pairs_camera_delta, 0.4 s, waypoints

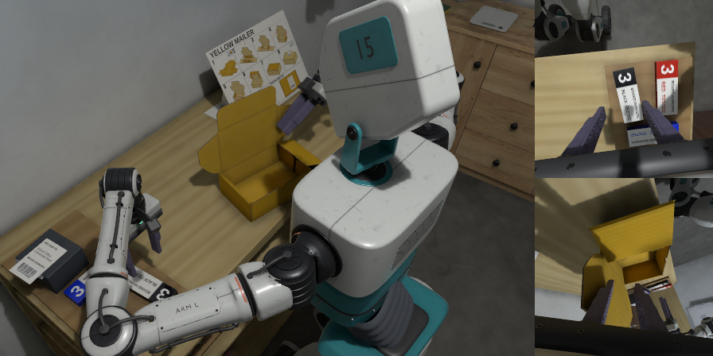R 51 -153 1375, -65 75 14, 32 43 -84, 40. L -294 194 1084, -2 71 70, -56 57 -60, 72. Base. Camera 1025, 0 -71 -70

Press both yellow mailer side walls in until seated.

R: position x=+0 y=+0 z=+0 | L: position x=+68 y=-74 z=+38 rotation rx=+5.2 ry=+11.3 rz=+24.8 grip=-35
